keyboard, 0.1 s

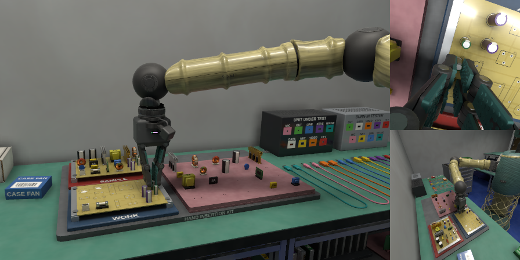R -98 294 737, 0 100 -1, -94 0 -35, 8. Camera 359, 1 23 97, 100 -3 0

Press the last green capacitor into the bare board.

> r1 z10
